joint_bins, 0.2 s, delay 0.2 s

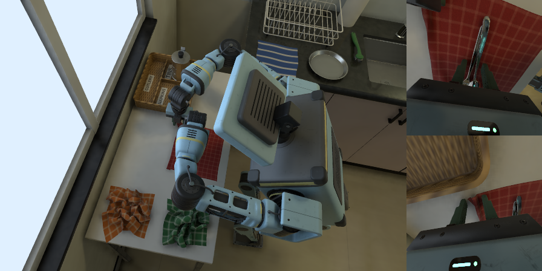R joints 130 35 -99 99 -86 84 -26, 530 -158 13, 0 0 -100, -100 1 0, 35. L joints 133 4 -100 95 99 -80 -1, 438 -60 16, 0 0 -100, -100 1 0, 34. Torso joints 309. Base. Camera 369 554 1183, 3 -50 -87, -98 -19 7

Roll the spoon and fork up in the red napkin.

128 128 128 128 128 128 128 81 132 129 133 128 133 122 127 78 128 128 128 128
